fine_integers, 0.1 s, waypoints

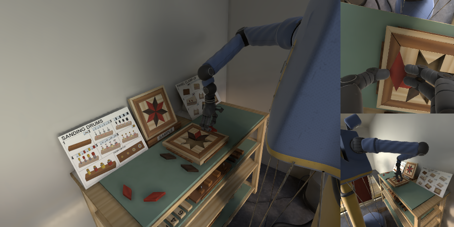R 526 -272 89, 2 0 -100, 13 99 0, 32, tips 0 -29 159, 15 26 161, -15 26 161. Camera 132 752 773, 49 -74 -46, -86 -51 -10
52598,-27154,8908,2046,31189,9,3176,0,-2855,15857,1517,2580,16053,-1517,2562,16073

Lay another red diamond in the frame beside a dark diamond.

53326,-21782,8167,-799,30599,145,1733,0,-2158,15558,1517,2088,15886,-1517,1973,15846
